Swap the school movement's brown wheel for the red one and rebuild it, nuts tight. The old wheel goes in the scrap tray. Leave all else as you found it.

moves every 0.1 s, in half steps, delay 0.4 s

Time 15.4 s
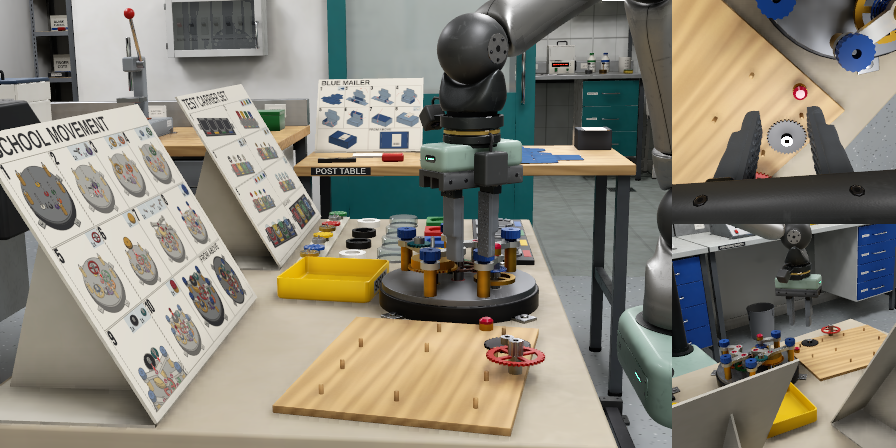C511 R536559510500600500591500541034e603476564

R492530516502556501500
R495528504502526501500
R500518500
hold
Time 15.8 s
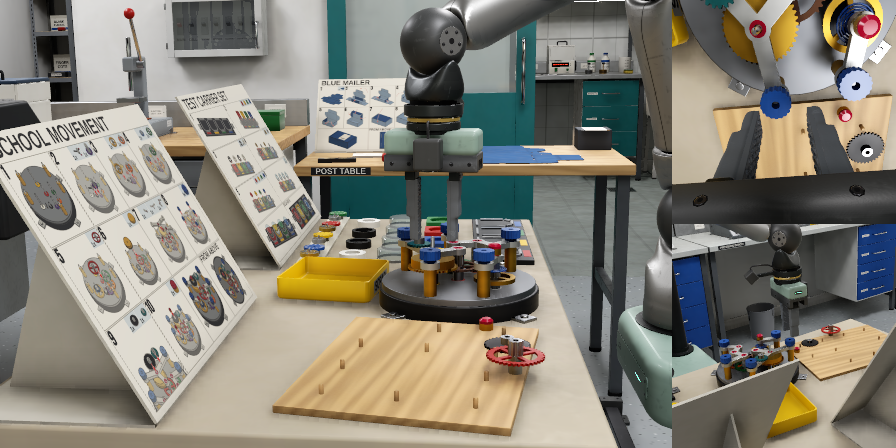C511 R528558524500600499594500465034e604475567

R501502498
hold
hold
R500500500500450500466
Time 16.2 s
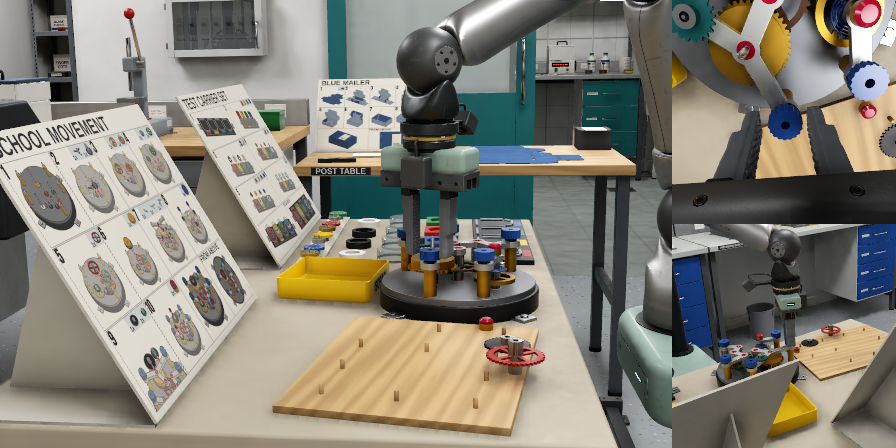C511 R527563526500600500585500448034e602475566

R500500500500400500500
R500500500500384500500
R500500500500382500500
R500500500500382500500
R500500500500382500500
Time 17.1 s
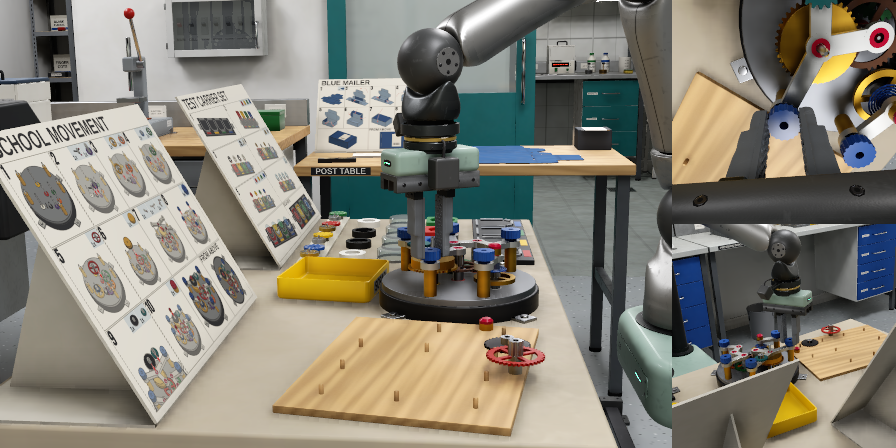C511 R527563526500600500588500548022e601475569

R500500500500382500500
R500500500500382500500
R500500500500384500500
R500500500500384500500
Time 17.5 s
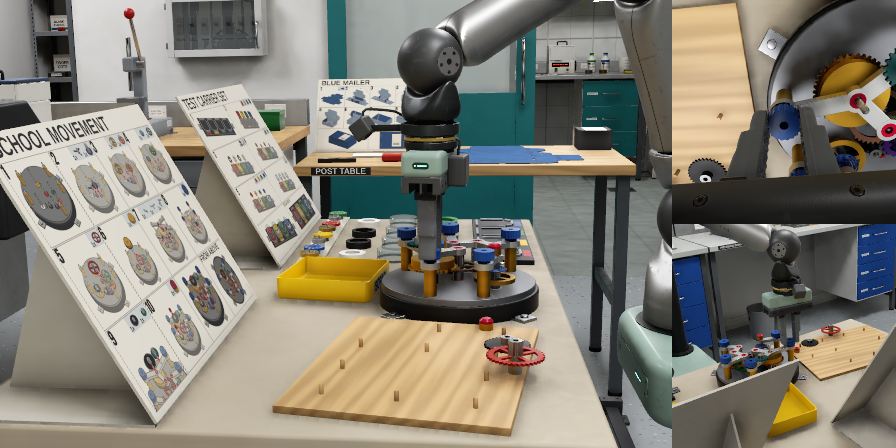C511 R527563526500600500517500599022e600475571

R500500500500382500500
R500500500500382500500
R500500500500382500500
R500500500500382500500
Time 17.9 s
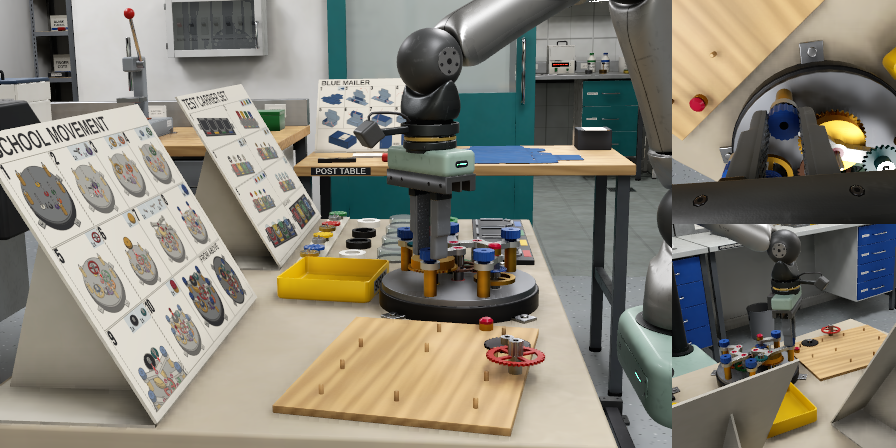C511 R527563525500600500434500575022e599475573

R500500500500384500500
R499500502500384500500
R500500500500382500500
R500502500500382500500
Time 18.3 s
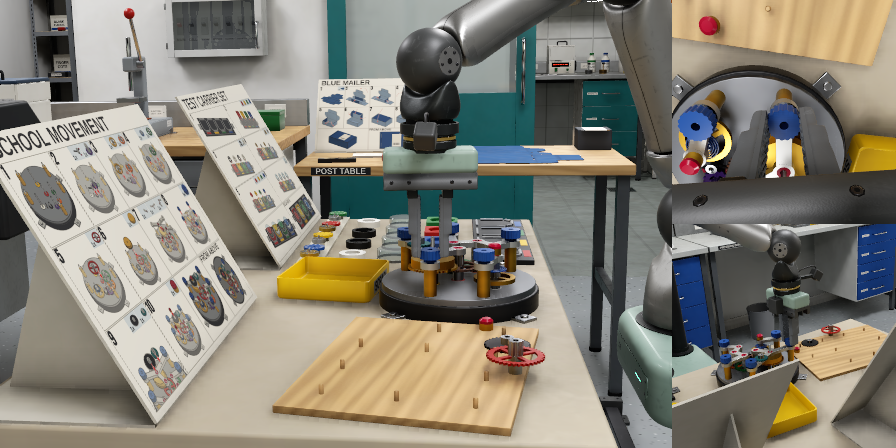C511 R527563525500600500400500505022e597476575

R500502500500384500500
R500502500500400500512
R500502500500482500500
R500502500500570500500
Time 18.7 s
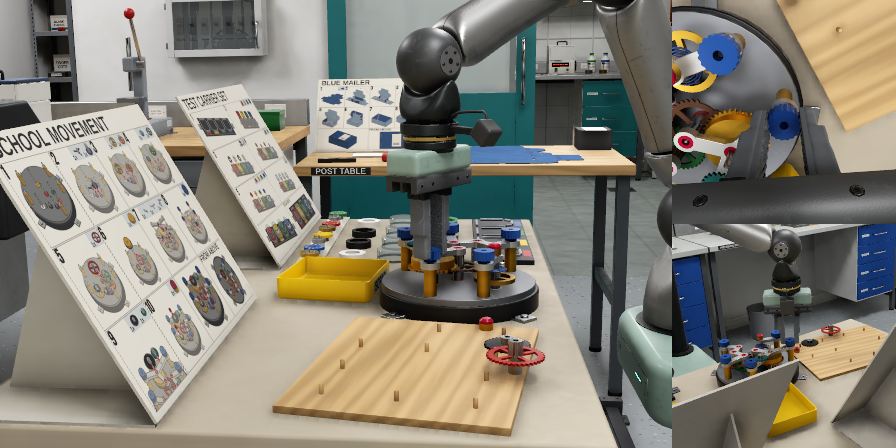C511 R527563526500600500443500418022e595476578

R500500500500610500500
R500498500500618500500
R500498500500618500500
R500500500500618500500
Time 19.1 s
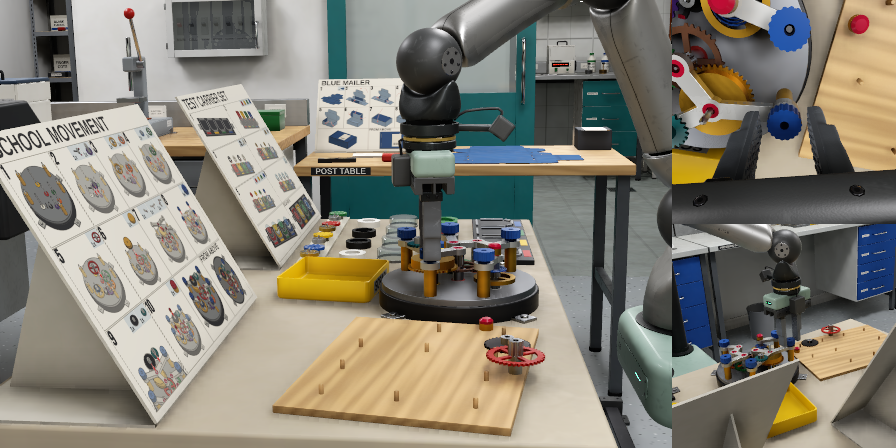C511 R527563526500600500501500400034e593477580

R500502500500618500500
R500500500500618500500
R500498500500616500500
R500500500500616500500
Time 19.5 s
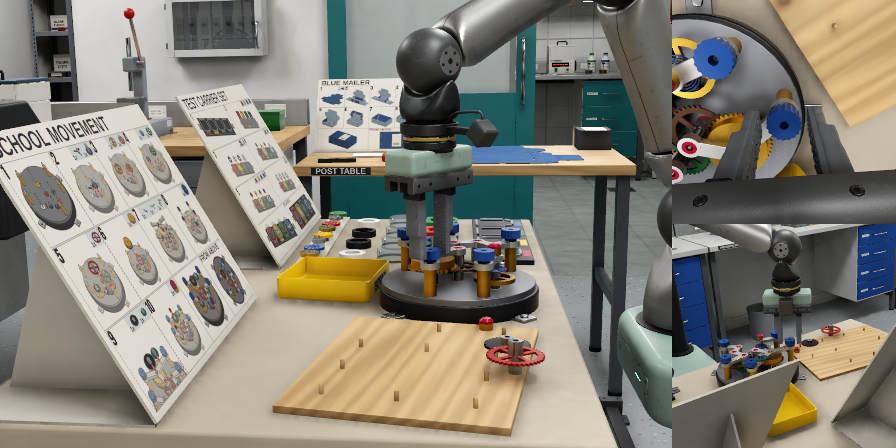C511 R527563526500600500421500439034e596476577

R500500500500616500500
R500500500500618500500
R500500500501618498500
R500500500501616498500
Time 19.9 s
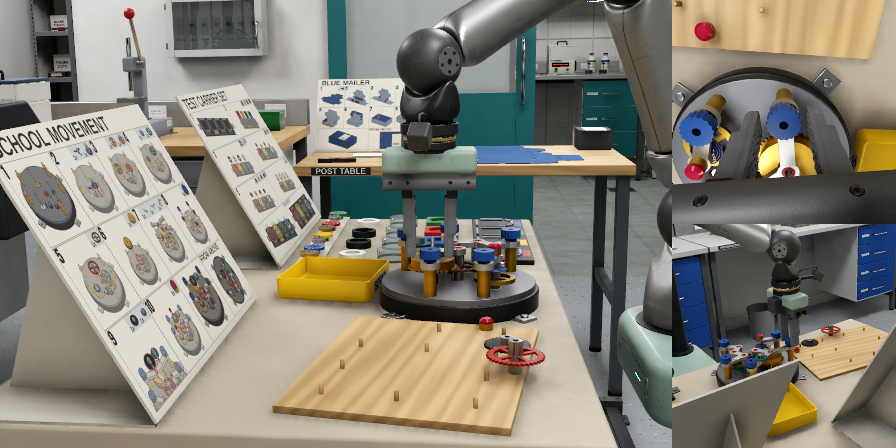C511 R527563526500600499403500524034e598476574

R500500500500618500500
R500500500500618500500
R500500500500616500500
R500500500500616500500
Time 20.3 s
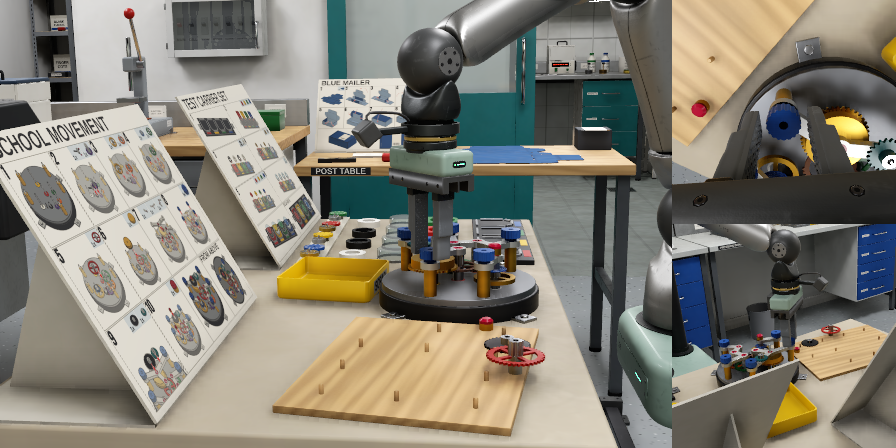C511 R527563526500600500458500591034e599475572

R500500500500618500500
R500500500500618500500
R500500500500616500500
R500500500500616500500
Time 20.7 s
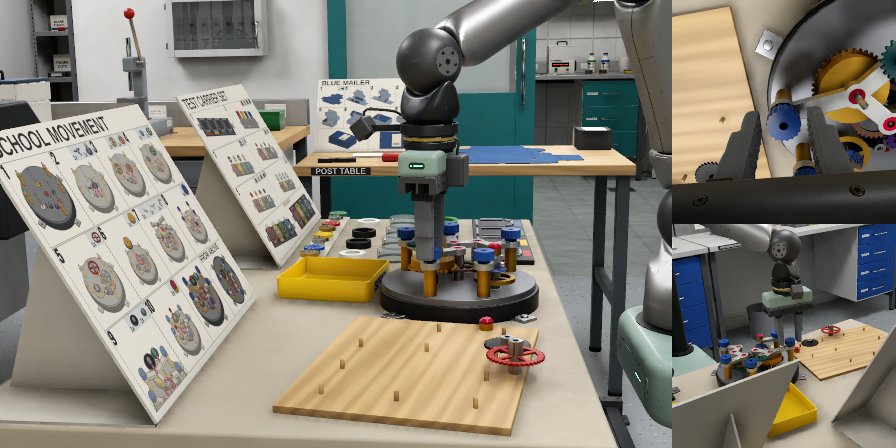C511 R527563526500600500545500589034e600475570

R500500500500618500500
R500500500500602500466
R499500502500518500500
R500500500500428500500
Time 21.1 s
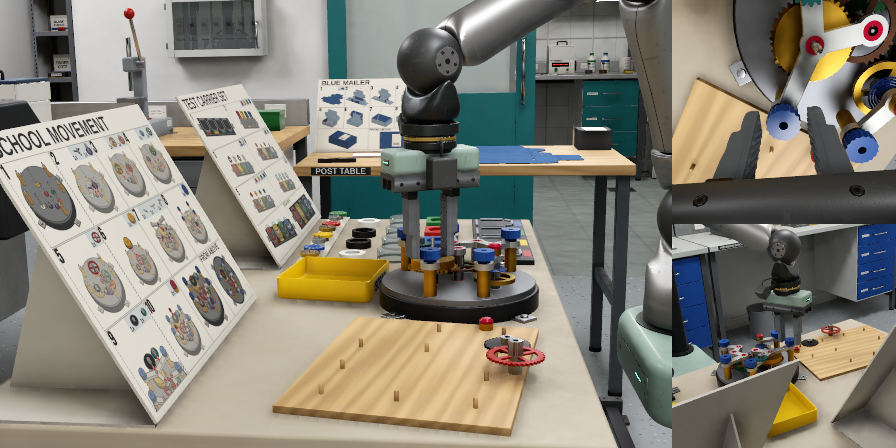C511 R527563526500600500598500521034e601475568

R500500500500390500500
R500500500500382500500
R500500500500382500500
R500502500500382500500
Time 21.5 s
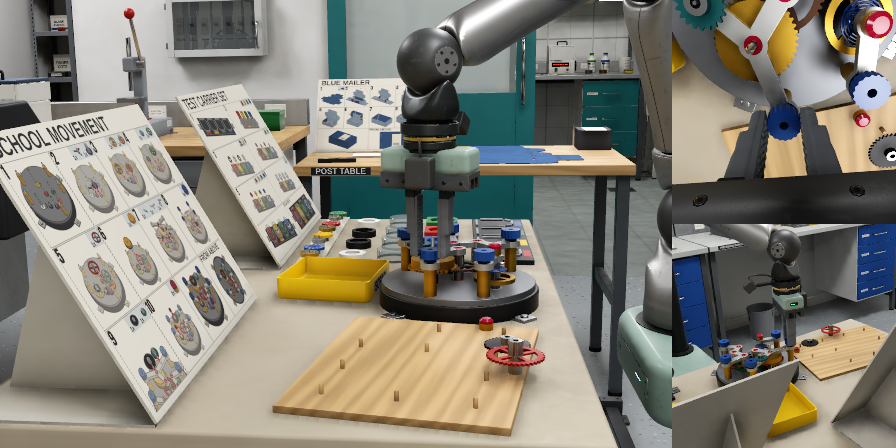C511 R527563526500600500591500458024e602475567

R500502500500382500500
R500502500500382500500
R500502500500384500500
R500502500500384500500
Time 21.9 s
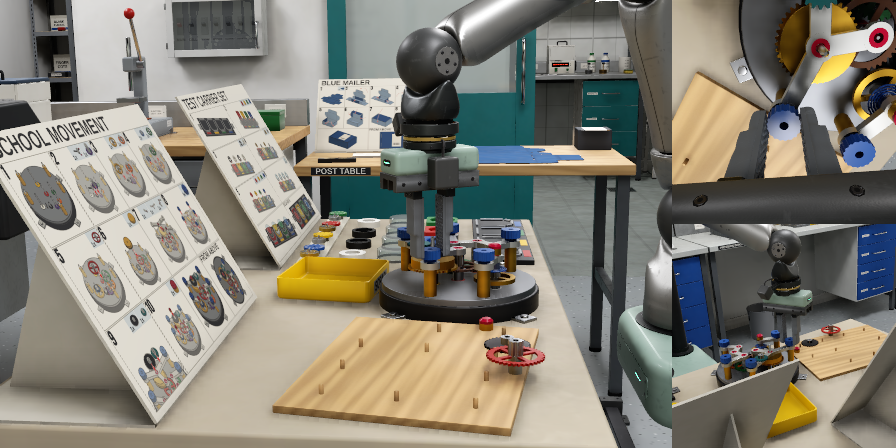C511 R527563526500600500592500538024e601475569

R500502500500382500500
R500502500500382500500
R500502500500382500500
R500502500500382500500
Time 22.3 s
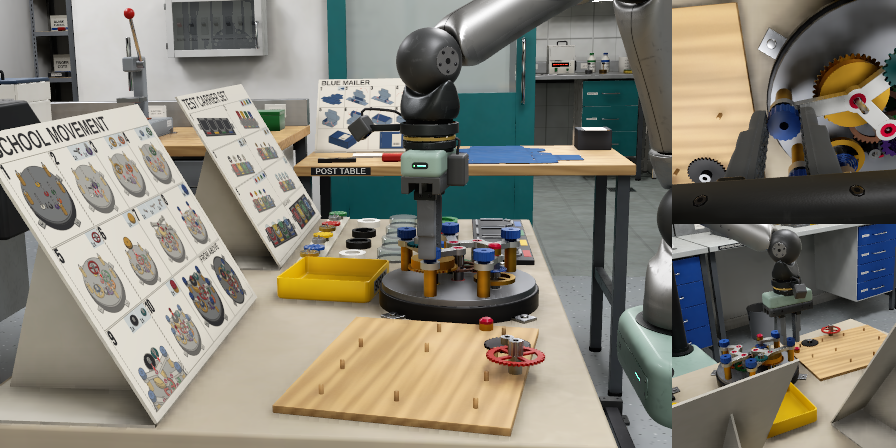C511 R527563526500600500517500599024e600475571

R500502500500382500500
R499502502500382500500
R499502502500384500500
R499502502500384500500
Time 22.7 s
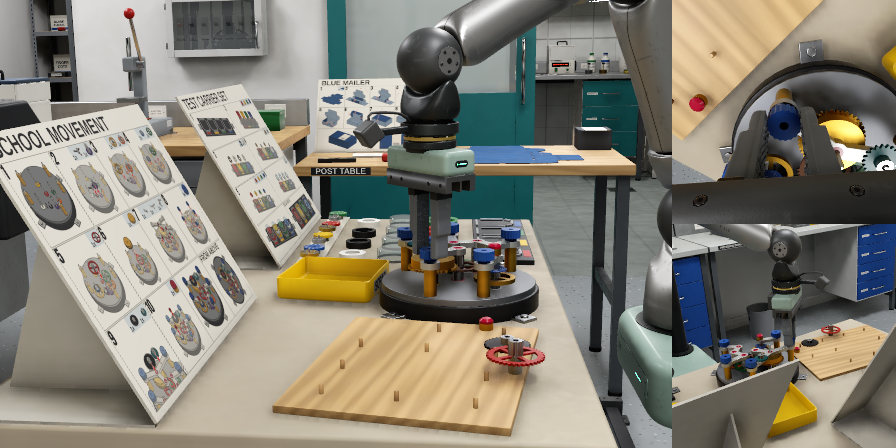C511 R527563525500600500442500582024e598476573

R499502502500382500500
R499502502500382500500
R499502502500384500500
R499502502500384500500
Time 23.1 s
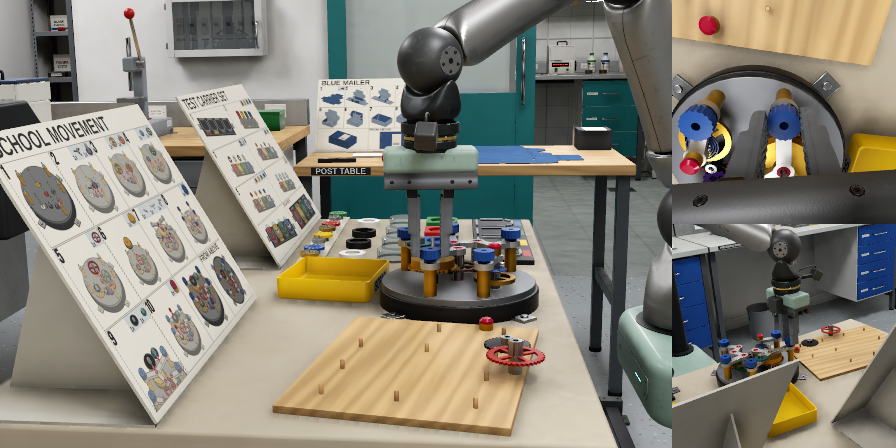C511 R527563525500600500400500505024e597476575

R499502502500382500500
R499502502500390500500
R499502502500432500500
hold
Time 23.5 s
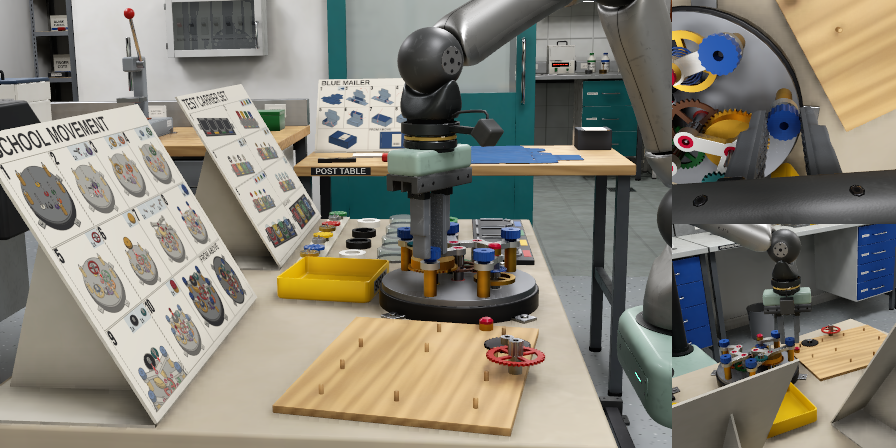C511 R527563525500600500442500418024e595476578

hold
R500502500500500500500
R500502500500508500510
R499502502500550500500
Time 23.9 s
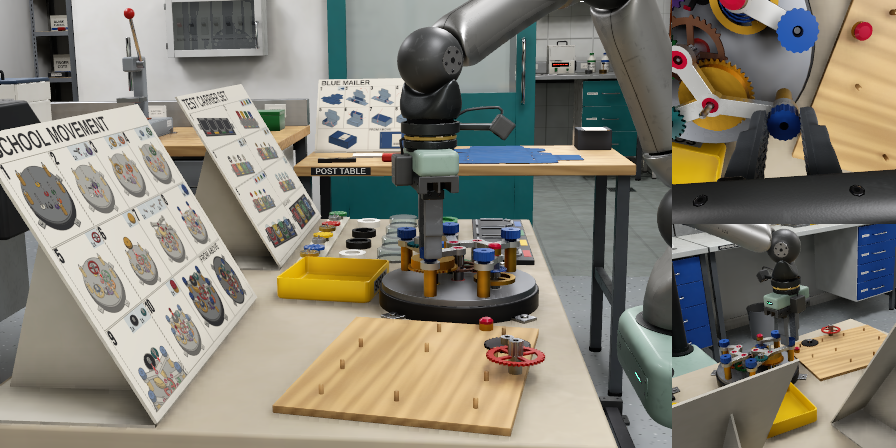C511 R527563526500600500512500401024e594477581

R500502500500596500500
R501500498500614500500
R500498500500616500500
R500498500500618500500
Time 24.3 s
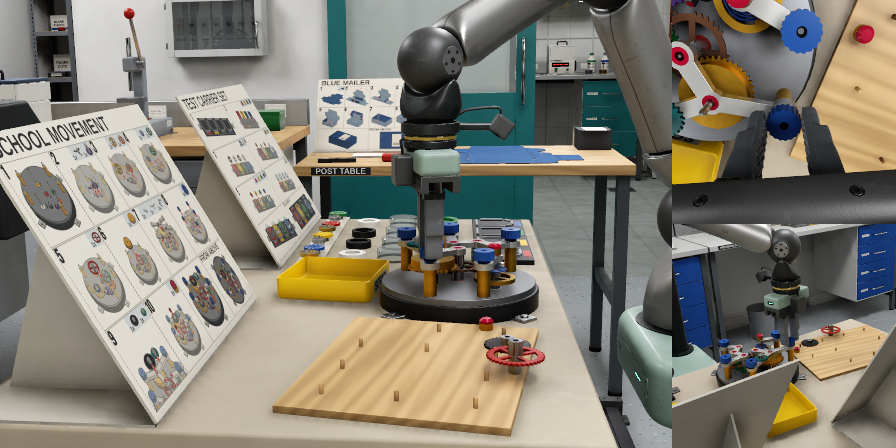C511 R527563526500600500512500401034e593477581

R500500500500618500500
R498502499500618500500
R500500500500618500500
R500500500500616500500
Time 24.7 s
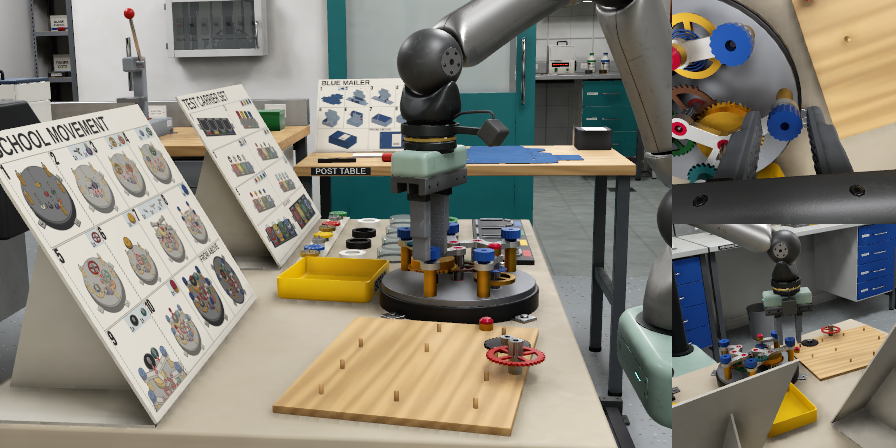C511 R527563526500600500437500422034e596476578

R500500500500616500500
R500500500500618500500
R500500500500618500500
R500500500500618500500
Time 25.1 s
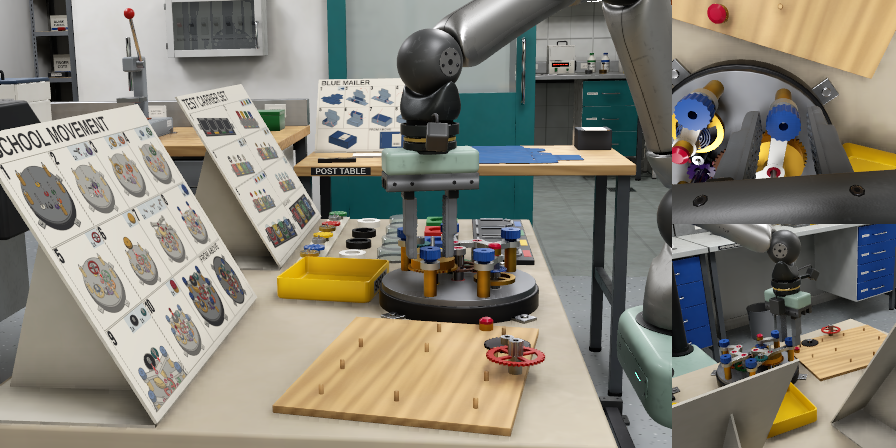C511 R527564526500600500400500502034e597476575

R500500500500616500500
R500500500500616500500
R500500500498618499500
R500500500498618499500
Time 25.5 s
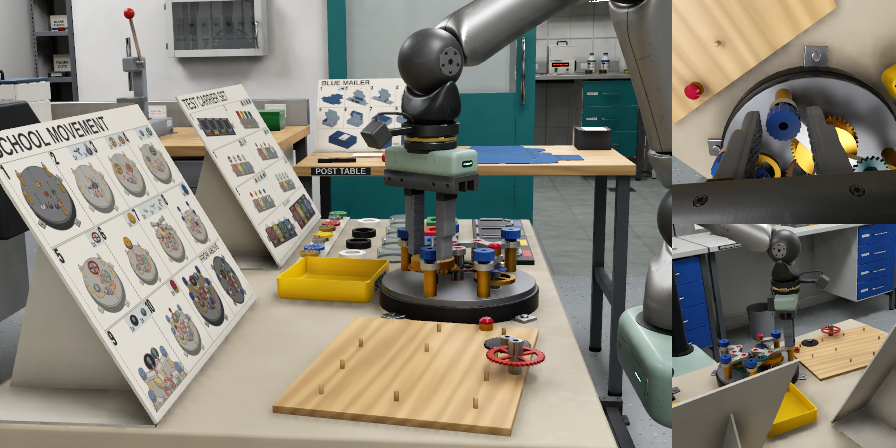C511 R527563526499600500430500572034e599475573

R500500500500616500500
R500500500500616500500
R500500500500618500500
R500500500500618500500
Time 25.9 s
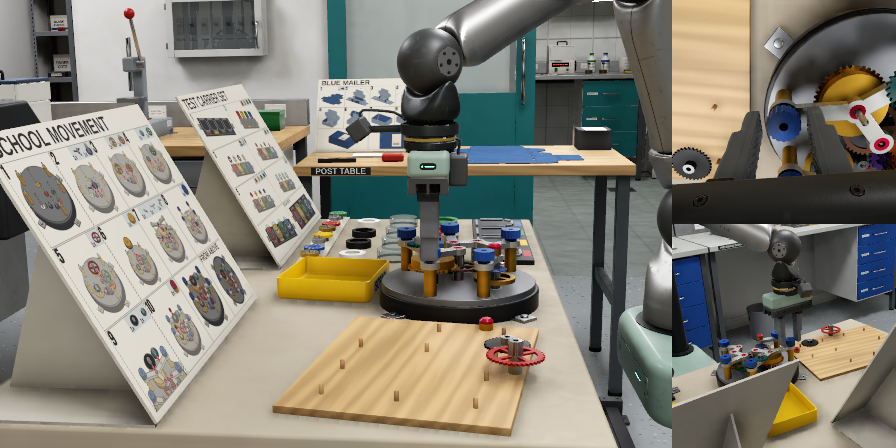C511 R527563526500600500524500597034e600475570

R500500500500616500500
R500500500500616500500
R500500500500602500466
R500500500500518500500
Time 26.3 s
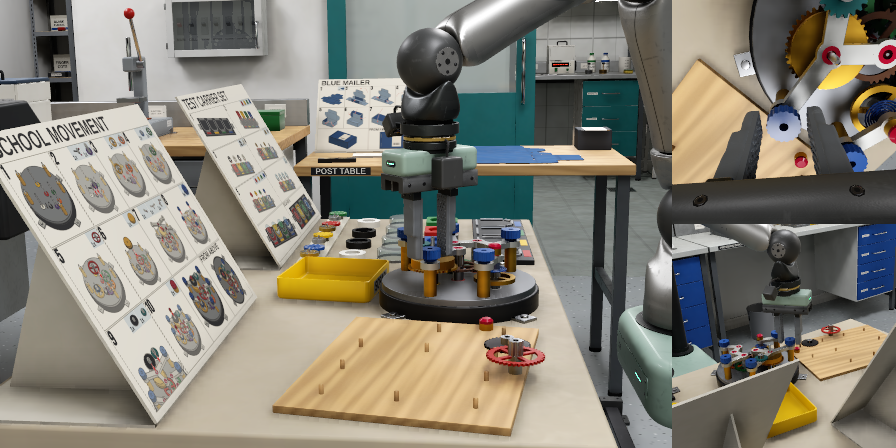C511 R527563526500600500591500542034e601475568

R499500502500430500500
R499500502500390500500
R500500500500382500500
R500500500500382500500
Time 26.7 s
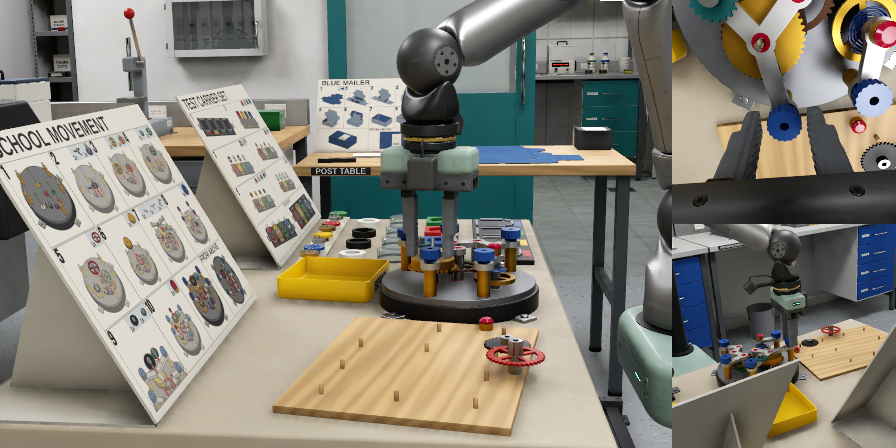C511 R527563525500600500591500460032e602475567

R500500500500382500500
R499500502500382500500
R499500502500382500500
R500500500500384500500
